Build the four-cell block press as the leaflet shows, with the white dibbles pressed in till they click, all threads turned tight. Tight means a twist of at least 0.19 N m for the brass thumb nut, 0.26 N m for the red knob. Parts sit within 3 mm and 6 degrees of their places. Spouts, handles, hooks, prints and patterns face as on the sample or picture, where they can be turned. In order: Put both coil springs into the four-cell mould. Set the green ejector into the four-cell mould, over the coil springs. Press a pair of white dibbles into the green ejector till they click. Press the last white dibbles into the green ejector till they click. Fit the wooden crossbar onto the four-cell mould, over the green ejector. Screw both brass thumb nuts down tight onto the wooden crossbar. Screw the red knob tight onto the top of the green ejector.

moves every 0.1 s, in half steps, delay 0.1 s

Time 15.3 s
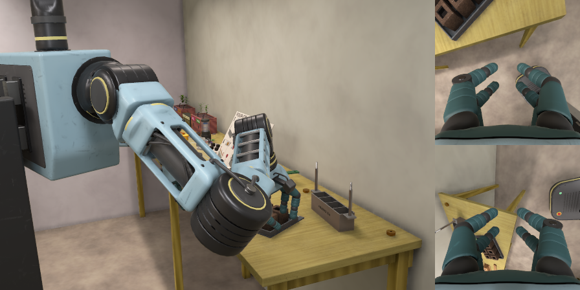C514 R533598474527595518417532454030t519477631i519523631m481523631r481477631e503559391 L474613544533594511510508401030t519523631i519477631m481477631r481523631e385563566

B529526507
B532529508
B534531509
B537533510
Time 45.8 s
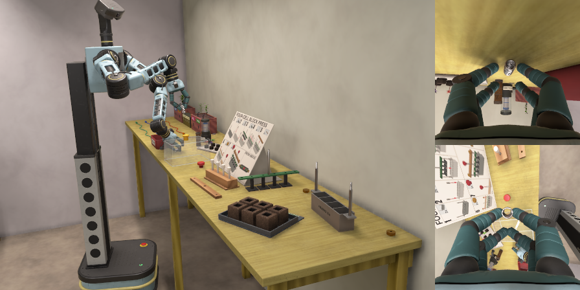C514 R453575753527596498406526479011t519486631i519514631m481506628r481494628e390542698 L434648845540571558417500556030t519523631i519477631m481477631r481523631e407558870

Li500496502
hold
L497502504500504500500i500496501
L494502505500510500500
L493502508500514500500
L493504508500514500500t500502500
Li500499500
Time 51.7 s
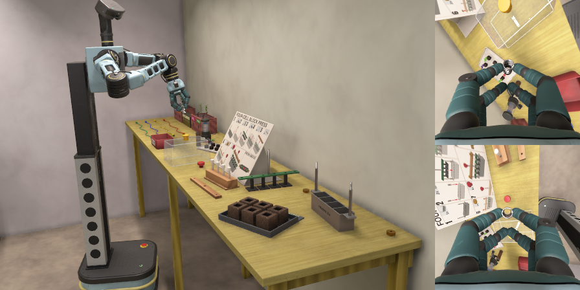C514 R453575751527596497406526479011t519486631i519514631m481506628r481494628e391541694 L446589831533593485409536522013t518515631i519487630m481492629r481508629e408527911

B507452499
B508447499
B508444499
B509444499
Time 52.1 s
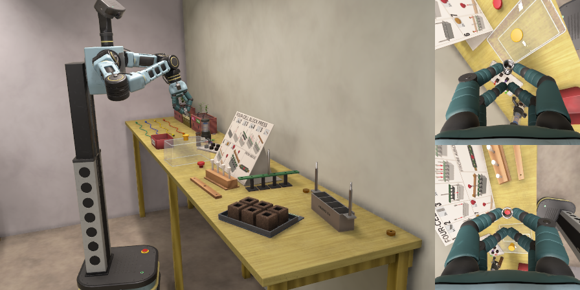C514 R459575729527596497405526480011t519486631i519514631m481506628r481494628e395541674 L451589809533593485409535523013t518515631i519487630m481492629r481508629e413527891

B509446499
B508449499
B506454499
B505462499
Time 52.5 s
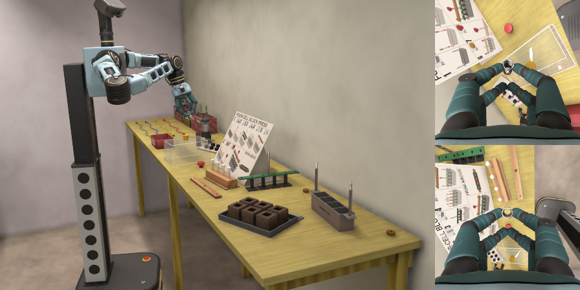C514 R465575705527596498405526480011t519486631i519514631m481506628r481494628e401541651 L458589786533593485409535523013t518515631i519487630m481492629r481508629e420527867

B505471499
B503481500
L498500510 B501491500
B502496500
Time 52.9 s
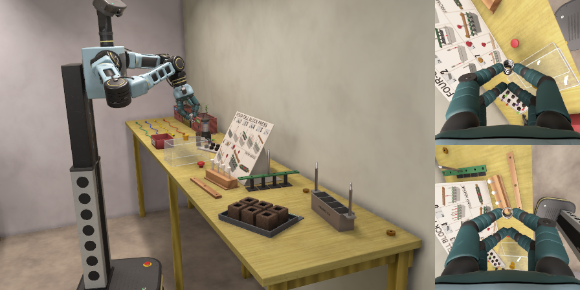C514 R468575691527596498405526480011t519486631i519514631m481506628r481494628e405542638 L461589772533593486409535523013t518515631i519487630m481492629r481508629e423527855

B505494500
B509487500
B513480500
B517473500
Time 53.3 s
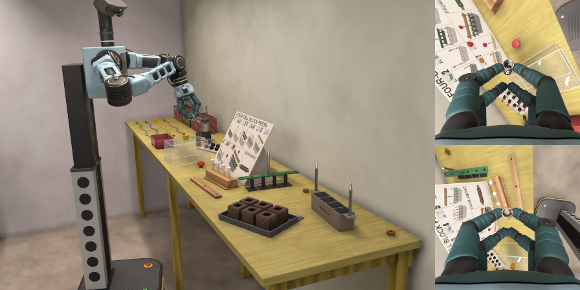C514 R469574691527596497405526480011t519486631i519514631m481506628r481494628e407541635 L463589771533593485409536523013t518515631i519487630m481492629r481508629e425527851

B521468500
B524463499
B526459499
B529454500
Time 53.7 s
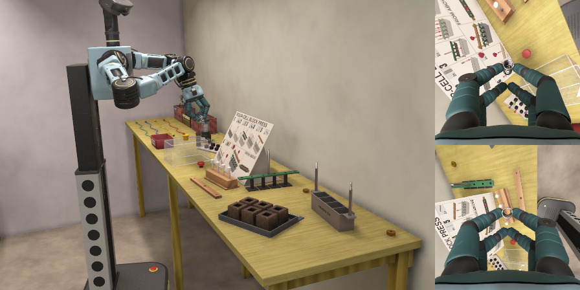C514 R480575676527596497405526480011t519486631i519514631m481506628r481494628e417542622 L473589757533593485409535523013t518515631i519487630m481492629r481508629e435527838

B532451500
B534447500
B536445499
B537442499
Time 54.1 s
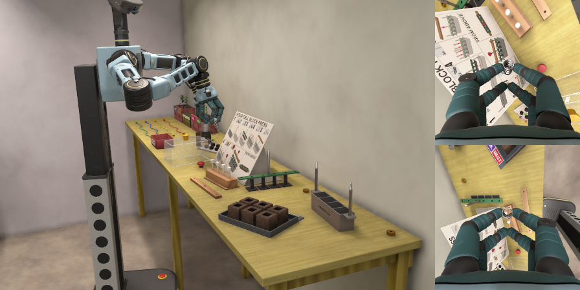C514 R495575657527596497405526480011t519486631i519514631m481506628r481494628e432541602 L489589738533593485409536523013t518515631i519487630m481492629r481508629e451527819

B538441499
B539440500
B539440500
B539440500
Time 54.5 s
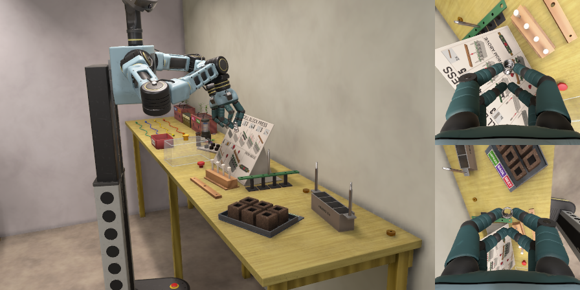C514 R514575632527596497405526480011t519486631i519514631m481506628r481494628e451541578 L508589713533593485409535523013t518515631i519487630m481492629r481508629e470527795

B538440499
B537442499
B536444499
B535447500
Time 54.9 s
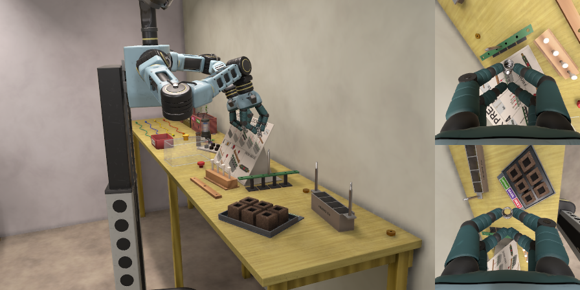C514 R534575608527596497405526481011t519486631i519514631m481506628r481494628e470541554 L527589688533593485409535524013t518515631i519487630m481492629r481508629e490527770

B532450500
B529455500
B527459499
B524463499
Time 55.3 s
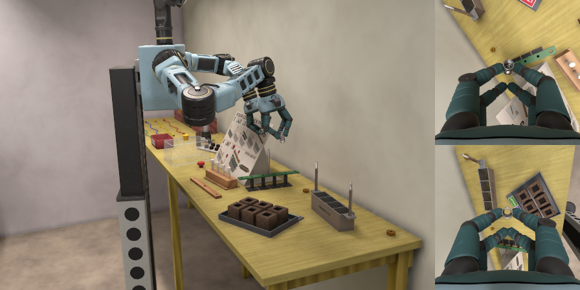C514 R550575587526596497405526481011t519486631i519514631m481506628r481494628e486541533 L544589668532593485409535524013t518515631i519487630m481492629r481508629e506527750

B521468500
B517474500
B513479500
B509485500
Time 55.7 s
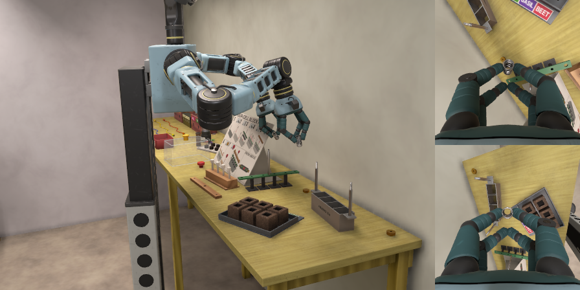C514 R560575573527596497405526481011t519486631i519514631m481506628r481494628e496541520 L554589654532593485409535524013t518515631i519487630m481492629r481508629e516527736

Ri500481492 B506492500
hold
hold
hold
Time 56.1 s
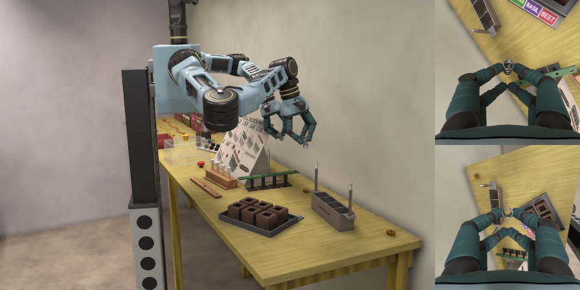C514 R563575569527596497405526481011t519487631i519514631m481506628r481494628e500541516 L557589650533593485410535524013t518515631i519487630m481492629r481508629e520527733

hold
hold
hold
hold
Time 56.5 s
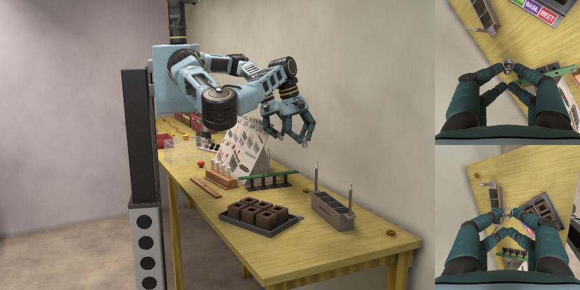C514 R563575570527596497405526481011t519487631i519514631m481506628r481494628e499541516 L557589651533593485410535524013t518515631i519487630m481492629r481508629e520527732

hold
hold
R513508500496486500500 L509502491490488498500
R535520494488470499500 L524508477478474500500
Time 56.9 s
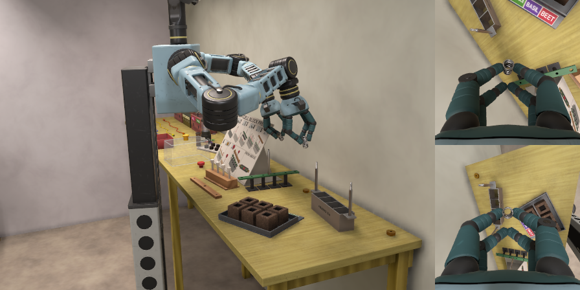C514 R563575570527596497405526481011t519487631i519514631m481506628r481494628e499541516 L557589651533593485410535524013t518515631i519487630m481492629r481508629e520527732

R563536486481450498500 L543514456462458501500
R583546483477436498500 L558516442450444503500t500495498i501507497m500501499r500500499
R596554481472424498500 L567514433439436504500t500494498i501509497m500502499r500498499
R602556480470420499500 L571512428432432507500t500493498i501511496m500504498r500496498
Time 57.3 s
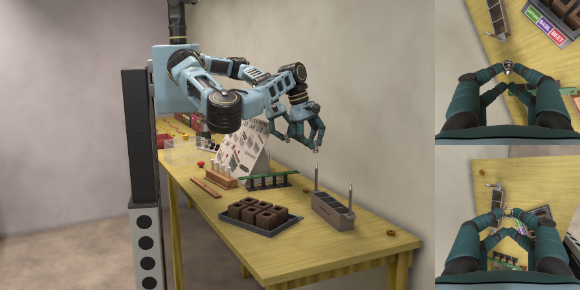C514 R572580568527596495413523456011t519487631i519514631m481506628r481494628e503544519 L564591644536590476407537497012t518515631i519487630m481492629r481508629e520532730

R602558480468418498500 L570518429429434511500t500492498i501512495m500505498r500495498
R600556481468420498500 L567526433431438515500t500491497i501514494m500506497r500494497
R588548483472428498500 L556528443441448512500t500490496i501515493m500507497r500493497
R572538486477440498500 L545528455452460511500i501515493
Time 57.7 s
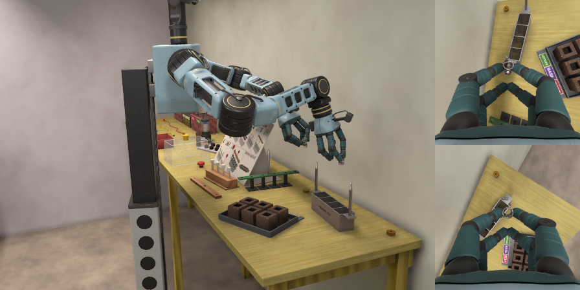C514 R591591564530595492444511418011t519487631i519514631m481506628r481494628e511548526 L576594631544580458416520450012t518515631i519487630m481494628r481506628e520543724

R549526491483458497500 L529520469466474508500i501515493
R531514495487474497500 L516512483478484505500i501516493
L505506493
R504500500497494499500 Lt500493497i501513494m500504498r500496498
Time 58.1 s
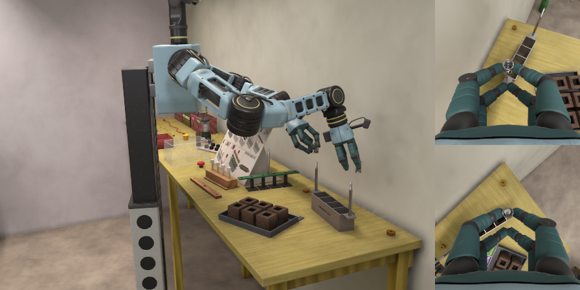C514 R601597562532594490469501405011t519487631i519514631m481506628r481494628e516548530 L583599624548572449426501432011t518514631i519487630m481494628r481506628e519551719

Ri500479491 L498500501t500496499i501508497m500499500r500501500
Lt500497499i501507497m500498501r500502501
Li501506498
Li501506497
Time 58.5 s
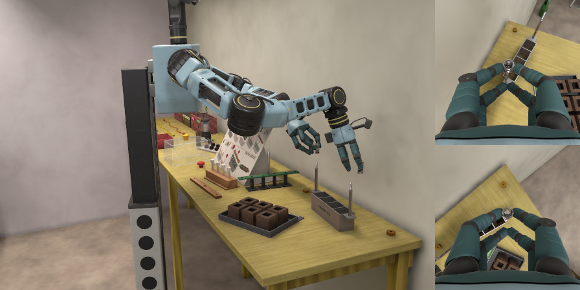C514 R602597562533594490472500404011t519487631i519514631m481506628r481494628e517548531 L584599624549571449427500431012t518515631i519487630m481493628r481507628e519552718

Li501506498
hold
hold
hold
R484508508 L497512504
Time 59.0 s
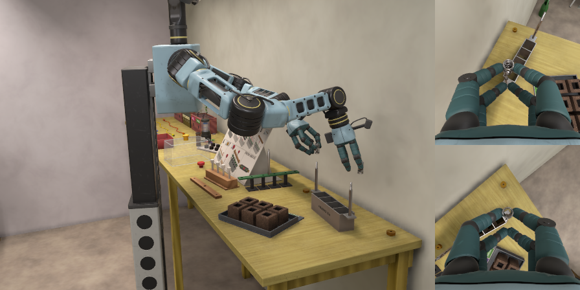C514 R602597562533594490472500404011t519487631i519514631m481506628r481494628e517548531 L584599624549571449427500431013t518515631i519486630m481492629r481508629e519552718

R471520514497500499500 L497528508501500502500
R462530517 L497542508
R465538515 L497546508501500502500
R474546511 L496548504
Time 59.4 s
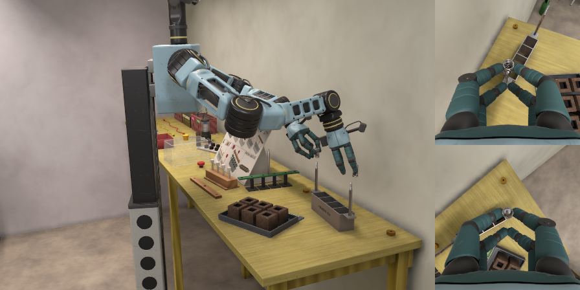C514 R598601563533594489472499404011t519487631i519514631m481506628r481494628e515549529 L584604625548571449427500431013t518515631i519486630m481492629r481508629e518553718

R487554506 L496550502
R495558503 L496552502
R496562502 L498552501
R496560502 L497552504
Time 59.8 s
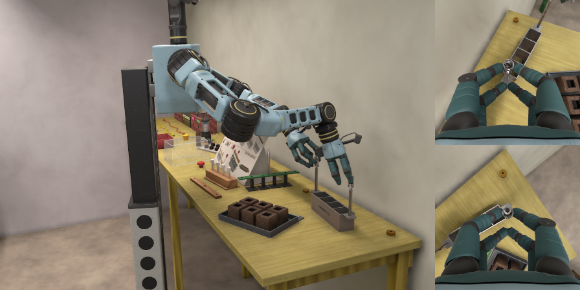C514 R596610564533594489472499404011t519487631i519514631m481506628r481494628e513552530 L584613625548572449427500431013t518515631i519486630m481492629r481508629e517556716

R497560504 L497550504i501507497
R496560502 L496550502
R498560501 L496550502
R496560502 L496550502
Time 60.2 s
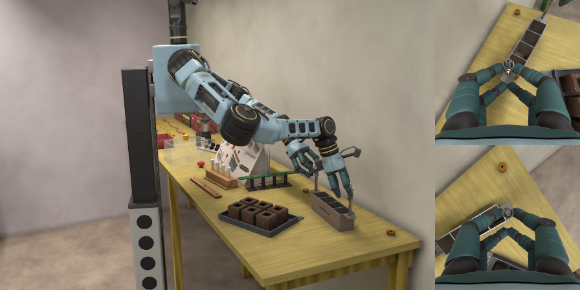C514 R596621564533594489472499404011t519487631i519514631m481506628r481494628e513555532 L584622625548572449427500431013t518515631i519487630m481492629r481508629e515559714

R496556502 L496546502
R496546502 L496536502
R496534502 L496528502
R496520502
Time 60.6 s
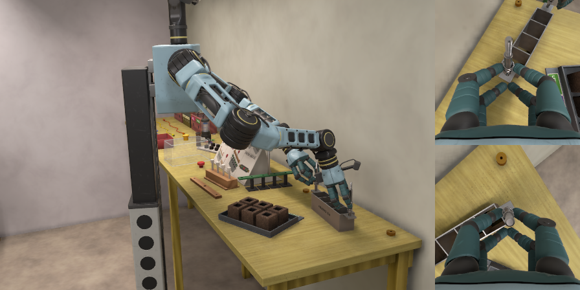C514 R596631564533594489472499404011t519487631i519514631m481506628r481494628e513559535 L584630625548572449427500431013t518515631i519487630m481492629r481508629e514562711

hold
hold
hold
hold
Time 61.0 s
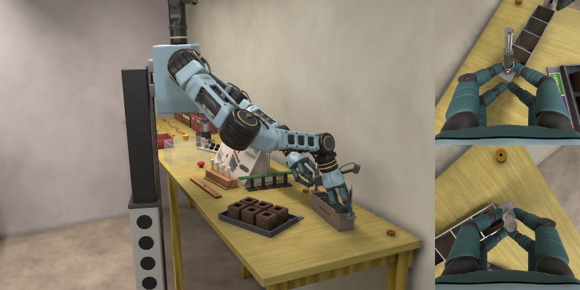C514 R596633564533594489472499404011t519487631i519514631m481506628r481494628e513560536 L584631625548572449427500431013t518515631i519487630m481492629r481508629e514563710

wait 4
Rt500506498i500489496m500494498r500506498 Lt500498499i501503499
Rt500501500i500501500m500501500r500501500 Lt500501500i500499500
Rt500498500i500502500m500502500r500498500 Lt500502500i500498500m500498500r500502500
Rt500496500i500504500m500504500r500496500 Lt500504500i500496500m500495500r500505500
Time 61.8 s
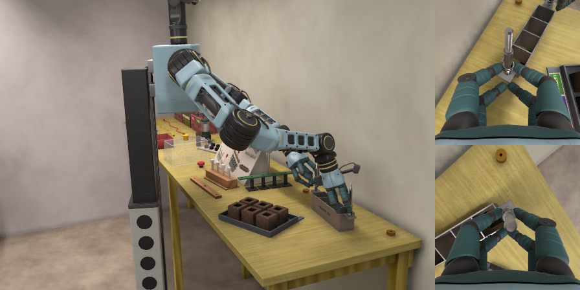C514 R596633564533594489472499404013t519486631i519516632m481507628r481494628e513560536 L584631625548572449427500431015t518516631i519485630m481492629r481508629e514563710

Rt500491500i500508500m500510501r500489501 Lt500507500i500492500m500489501r500511501
Rt500491500i500507499m500512502r500488502 Lt500505500i500494501m500489502r500511502
Rt500495500m500511502r500489502 Li500495501m500491502r500509502
Ri500501500m500507502r500492502 Lm500494501r500506501
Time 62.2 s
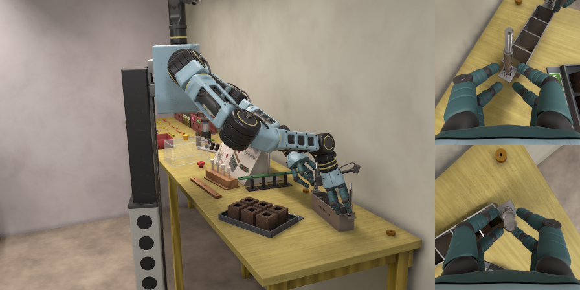C514 R596633564533594489472499404029t519477631i519523631m481517630r481484630e513560536 L584631625548572449427500431027t518522631i519479631m481482630r481518630e514563710

Rm500505501r500495501
hold
R498488501 L496490500
R498472501 L496474500m500499500r500501500
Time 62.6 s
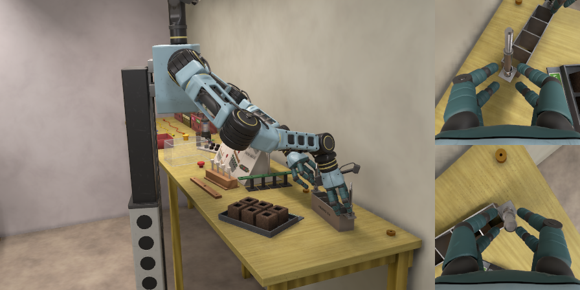C514 R596633564533594489472499404030t519477631i519523631m481522631r481478631e513560536 L584631625548572449427500431029t518523631i519478631m481478631r481522631e514563710

R498444501 L498446501
R497412504 L498416501
R497390504 L498392501
R497384504 L496382502
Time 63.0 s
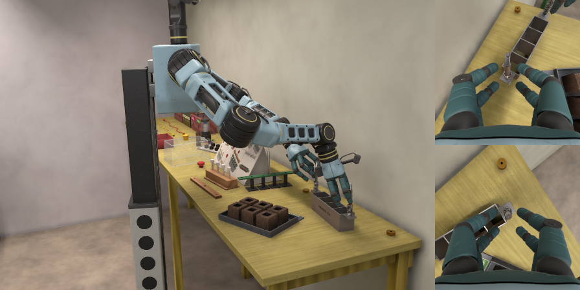C514 R596622564533594489472499404030t519477631i519523632m481523631r481477631e512557533 L584621625548572449427500431029t518523631i519478631m481477631r481523631e515561713

R496398509498496501500 L494382510499498503500
R491422518497490504500 L488392522499492507500
R481450543496478506500 L480402544498482514500
R468470574495462512500 L469410567497472521500
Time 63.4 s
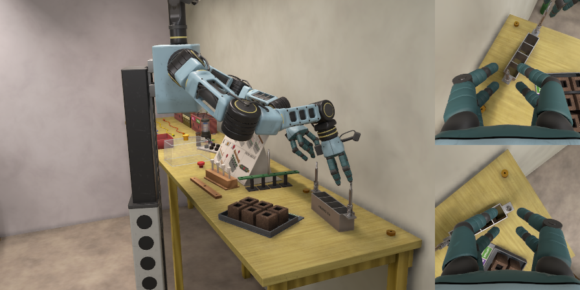C514 R595606566533594490475498403030t519477631i519523632m481523631r481477631e513551529 L583602627548573450429498429029t518523631i519478631m481477631r481523631e517554719

R457482602495446516500e524512530 L461416587497464526500
R449488617493438517500 L456420596498460528500
R447490625495432516500 L454422599498458528500e477456565
R445490626496432515500 L454422599498456528500
